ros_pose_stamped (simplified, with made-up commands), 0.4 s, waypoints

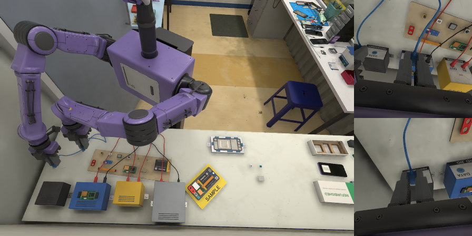R 581 -182 117, 26 16 -95, -52 85 0, 15. L 454 -95 181, 26 16 -95, -52 85 0, 12. Base. Camera 495 392 931, -45 -25 -86, -54 84 4
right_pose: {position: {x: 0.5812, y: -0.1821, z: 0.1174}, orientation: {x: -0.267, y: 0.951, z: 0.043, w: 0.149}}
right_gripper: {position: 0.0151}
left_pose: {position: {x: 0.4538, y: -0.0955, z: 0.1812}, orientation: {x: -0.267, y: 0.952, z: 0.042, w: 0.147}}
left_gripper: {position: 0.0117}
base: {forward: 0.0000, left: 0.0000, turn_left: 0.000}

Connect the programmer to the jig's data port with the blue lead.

right_pose: {position: {x: 0.5927, y: -0.1748, z: 0.0950}, orientation: {x: -0.267, y: 0.951, z: 0.043, w: 0.150}}
right_gripper: {position: 0.0000}
left_pose: {position: {x: 0.4538, y: -0.0953, z: 0.1813}, orientation: {x: -0.267, y: 0.952, z: 0.042, w: 0.146}}
left_gripper: {position: 0.0000}
base: {forward: 0.0001, left: 0.0000, turn_left: 0.000}
